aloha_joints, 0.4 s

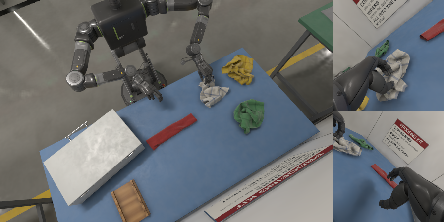R joints 87 34 -100 117 17 -62 86, 519 -22 952, 40 15 -91, 85 32 42, 70, tips 15 5 124, 24 89 125, 6 90 125, -10 40 66, -22 39 60. L joints 100 62 -116 110 32 -53 85, 549 319 916, 24 4 -97, -96 -17 -24, 22, tips 15 -28 124, 24 -66 125, 6 -65 126, -10 -41 66, -21 -39 60. Torso joints 288. Base. Camera 1054 -152 2019, -36 12 -92, 46 88 -6
[1.751, 1.083, -2.024, 1.917, 0.555, -0.926, 1.491, 0.23, 0.015, -0.028, 0.124, 0.024, -0.066, 0.125, 0.006, -0.065, 0.126, -0.010, -0.041, 0.066, -0.021, -0.039, 0.060, 1.525, 0.600, -1.743, 2.035, 0.297, -1.080, 1.497, 0.73, 0.015, 0.005, 0.124, 0.024, 0.089, 0.125, 0.006, 0.090, 0.125, -0.010, 0.040, 0.066, -0.022, 0.039, 0.060, 0.288, 0.000, 0.000, 0.000]

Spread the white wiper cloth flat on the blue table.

[1.758, 1.034, -2.008, 1.849, 0.646, -0.988, 1.497, 0.48, 0.015, -0.016, 0.125, 0.023, -0.078, 0.125, 0.007, -0.077, 0.126, -0.010, -0.041, 0.066, -0.021, -0.039, 0.060, 1.525, 0.600, -1.743, 2.035, 0.297, -1.080, 1.497, 0.73, 0.015, 0.004, 0.124, 0.024, 0.089, 0.125, 0.006, 0.090, 0.125, -0.010, 0.040, 0.066, -0.021, 0.039, 0.060, 0.288, 0.000, 0.000, 0.000]
